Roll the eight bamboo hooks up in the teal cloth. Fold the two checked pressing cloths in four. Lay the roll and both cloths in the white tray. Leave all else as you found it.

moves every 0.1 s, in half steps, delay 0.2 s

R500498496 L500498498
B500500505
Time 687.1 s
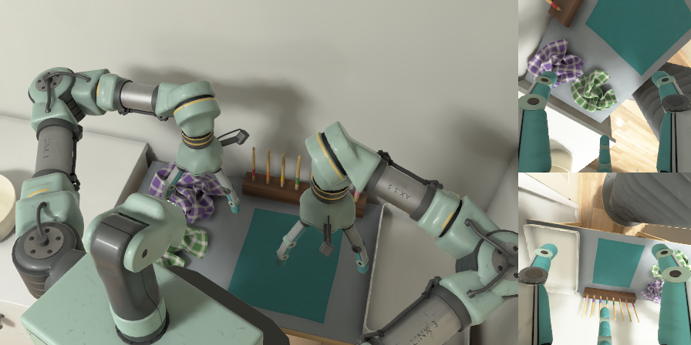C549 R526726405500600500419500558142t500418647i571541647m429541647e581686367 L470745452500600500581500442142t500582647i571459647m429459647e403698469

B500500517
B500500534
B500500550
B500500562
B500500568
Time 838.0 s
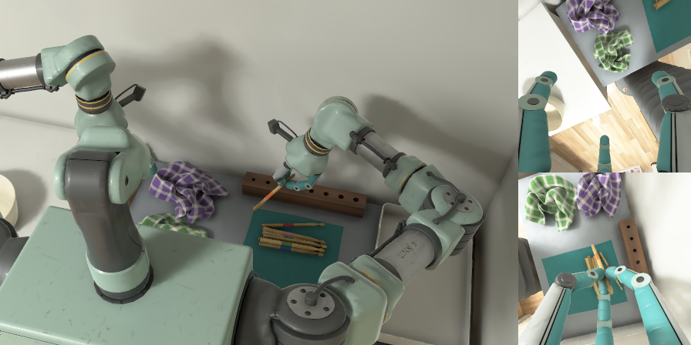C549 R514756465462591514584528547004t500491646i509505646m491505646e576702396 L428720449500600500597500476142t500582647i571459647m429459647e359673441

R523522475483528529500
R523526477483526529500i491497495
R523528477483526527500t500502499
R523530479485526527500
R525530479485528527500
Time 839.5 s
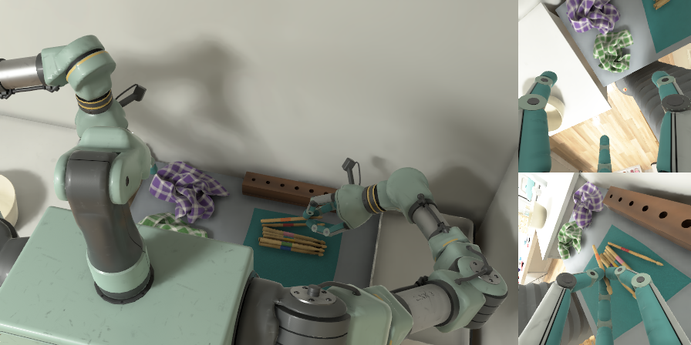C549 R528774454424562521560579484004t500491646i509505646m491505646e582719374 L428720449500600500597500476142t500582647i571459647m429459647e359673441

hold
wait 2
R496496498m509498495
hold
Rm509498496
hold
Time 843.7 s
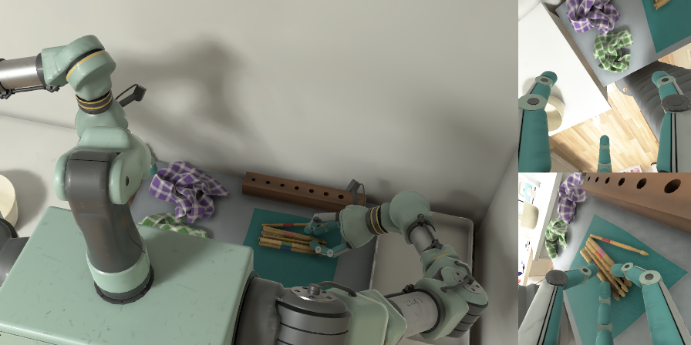C549 R531787453424562521559579484025t500480646i518510646m483510647e578725375 L428720449500600500597500476142t500582647i571459647m429459647e359673441

R506446496
R506450494
R504462496
hold
hold
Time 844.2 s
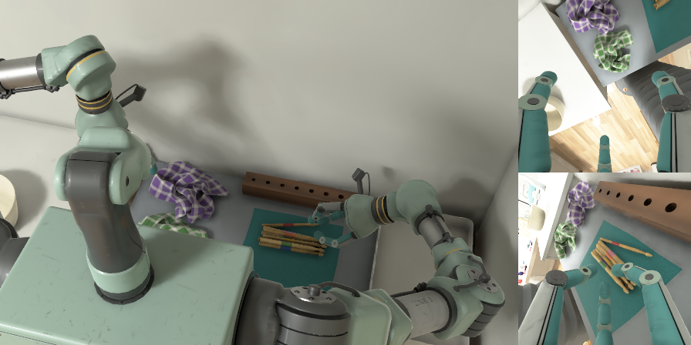C549 R533777453424562521560579484025t500480646i518510646m483510647e582720373 L428720449500600500597500476142t500582647i571459647m429459647e359673441

hold
hold
R504488498506488492500 L514506501500494500500t500497501i496502502m504502502
R508478498513476485500 L528512505500486500500t500490503i487507504m513507504
R512470501517468479500 L540520510500482500500t500496501i497502501m503502501
R512468501517464479500 L543520512500480500500t500492502i489506503m511506503
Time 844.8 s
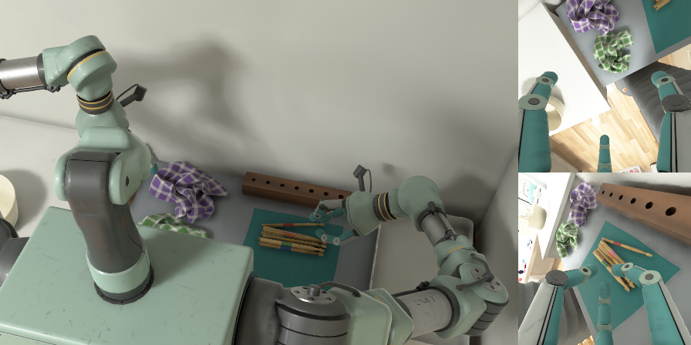C549 R534775453426564518564576492025t500480646i518510646m483510647e583719374 L431721450500600500598500480133t500576648i564463649m436463649e361674442

R512470501517464479500 L541522512500480500500t500502498i504498497m496498497
R512470499517464477500 L541522512500480500500t500500498i502499497m498499497
R510470498519464477500 L541522512502480500500t500500498i503498497m497498497
R510472498519464477500 L541520512502480500500t500496499i499501499m501501499
R510472500519464477500 L541520512502480500500t500495500i497502500m503502500
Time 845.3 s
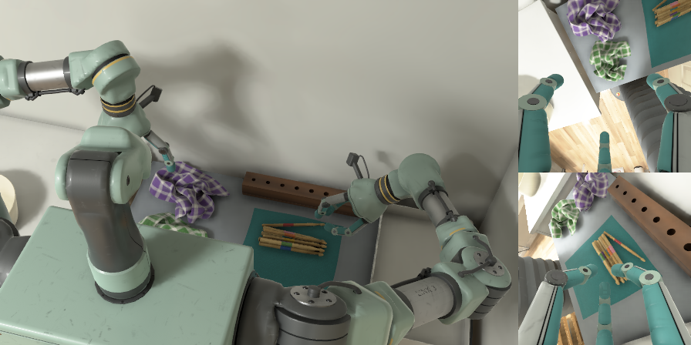C549 R537770453433574509574565518025t500480646i518510646m483510647e584713378 L439726453500600500600500494132t500574647i564463647m436463647e370678446

R510474500517464477500m499500500 L541522512500480498500t500495500i497502500m503502500
R510474500517464477500 L539522512500478498500i497502500m503502500
R510476500519464477500 L539522512500478498500i497502500m503502500
R508478500519464477500 L540522510502480500500t500499500i497502500m503502500
R506480500519464477500 L540522510502480500500t500494500i497502500m503502500
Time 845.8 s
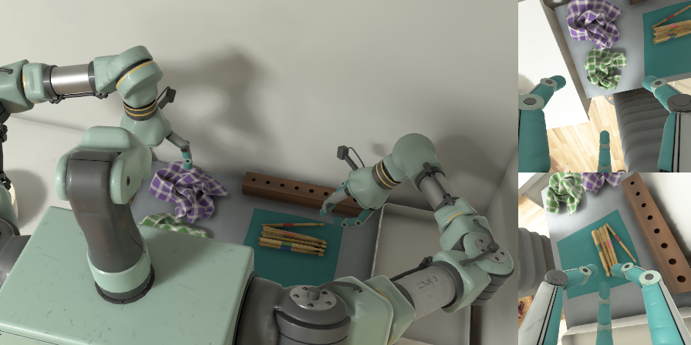C549 R539766453445583503575548545025t500480646i518510646m482510647e584709382 L448731456500600499600500509120t500568647i559466647m441466647e378682449

R506480500517464477500 L540522510502480500500t500497500i497502500m503502500
R506482500517464477500 L539522512500480500500t500494500i496502500m504502500
R506484502517464477500 L538522512500480500500t500499500
R504486502519464477500 L538522512500480500500t500495500i493504500m507504500
R502486502519464477500 L538522512500480500500t500493500i496502500m504502500
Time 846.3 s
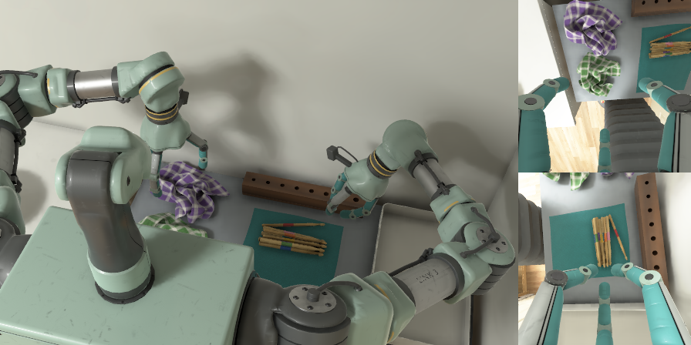C549 R541763454457590502568531567025t500480646i518510646m482510647e584705384 L456736458500600500598500522110t500562647i555468647m445468647e386686451

R500488502519464477500 L538522512500480500500t500491500i496502500m504502500
R500490502517464477500 L538522512500478500500i496502500m504502500
R500494502517464479500 L536522510502478498500t500494500
R500494502515460483500 L536524510502480498500i496502500m504502500
R500496504511458486500 L536524512502480498500t500498500i496502500m504502500
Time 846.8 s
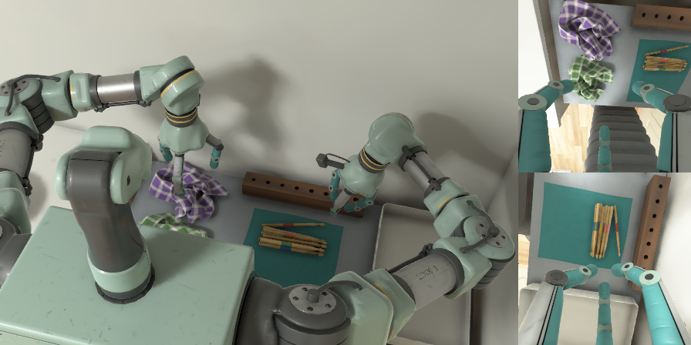C549 R542761455473596505550509586025t500480646i518510646m482510647e583704385 L465741461500600500593500538092t500551647i548472647m452472647e395690452

R498496504506456490500 L538522512500480500500t500501500i496502500m504502500e544528498
R498498506504456492500 L536522512500480500500t500496500i496502500m504502500
R498498504504454492500 L536522510500480500500i496503500m504503500
R500498506504454492500 L536522512502480500500i496503500m504503500
R498498504504454492500 L534524512502482500500t500495500i496503500m504503500e538512498
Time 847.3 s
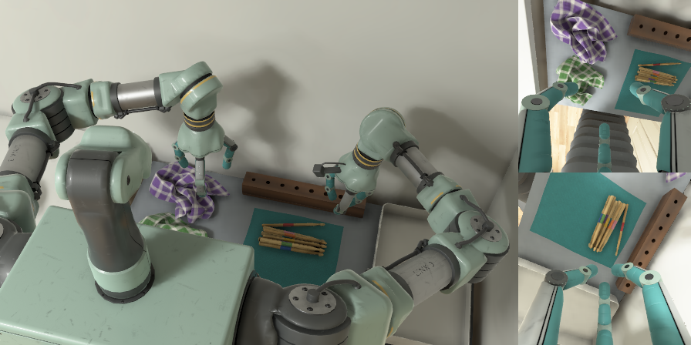C549 R543761456478597503524503597025t500480646i518510646m482510647e581704388 L472746464500600500587500549082t500548647i543475647m457475647e403695452

R498498504504456492500 L534524512500482500500t500495500i496502500m504502500e542502500
R498498504504456492500 L534524512500482500500t500495500i496502500m504502500
R498498506504456492500 L536522512500480498500t500495500i495502500m505502500
R498500506504454492500 L534522510500480498500t500495500i495503500m505503500
R500500506504454492500 L534522510500480498500t500494500i495503500m505503500e540506496
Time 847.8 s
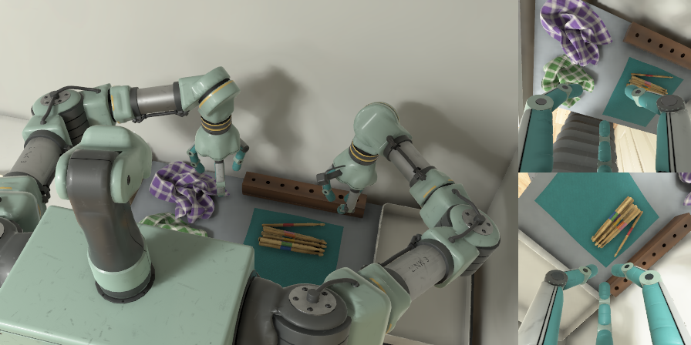C549 R543762457483599499488499599025t500480646i518510646m482510647e579704392 L480752467500600500579500562067t500540647i536479647m464479647e411696451

R500500506504454492500 L532522509502480500500t500495500i495503500m505503500e542502496
R498500506504454492500 L532524511502480500500t500494500i495503500m505503500
R498502506504456494500 L532524511502480500500i495503500m505503500
R498504506504456492500 L532524511500482500500t500496499i495503499m505503499
R498506506504456492500 L532524509500482500500t500487495i484509494m516509494
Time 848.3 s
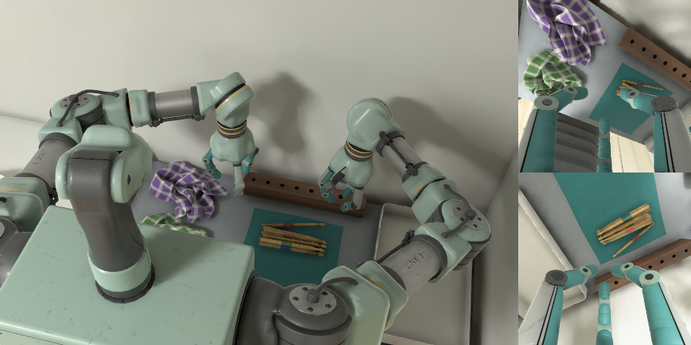C549 R543762459488599497460498592025t500480646i518510646m482510647e576705394 L486757469500600500570500571052t500532647i530483647m470483647e418698450

R498506506504454492500 L532524509500482500500t500495500i495503500m505503500e545504490
R498506506504454492500 L532524509500480498500i498501501m502501501e545504490
R498508506504454492500 L532522511502480498500t500500501i498501501m502501501
R498508506504454492500 L532522511502480498500t500499501i499501501m501501501
R498510506504454492500 L530524509502482500500t500495498i494504498m506504498
